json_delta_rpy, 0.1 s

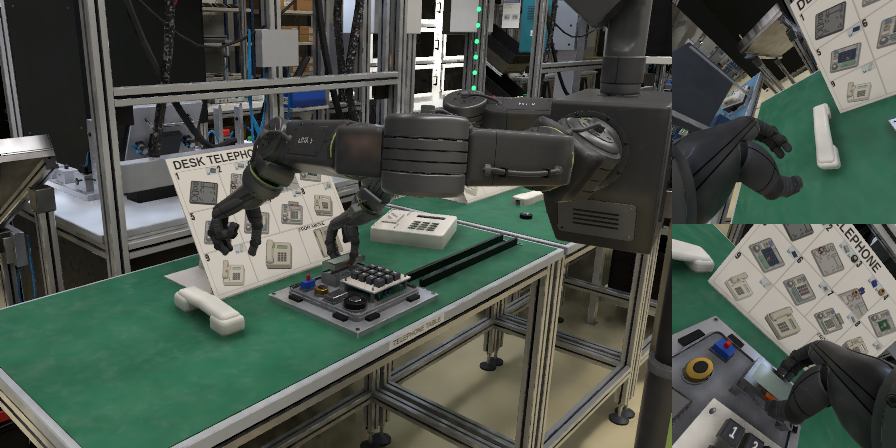R 522 102 69, 0 -1 -100, 98 -22 0, 31, tips 13 17 104, 20 61 105, 5 61 105, -8 35 47, -18 35 43. L 542 399 171, -1 -2 -100, -97 -26 1, 31, tips 13 -17 104, 20 -61 105, 5 -62 105, -8 -34 56, -18 -33 50. Base. Camera -105 1139 506, 51 -81 -29, -85 -53 0

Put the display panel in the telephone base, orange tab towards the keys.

{"right": {"grip": 0.20}}
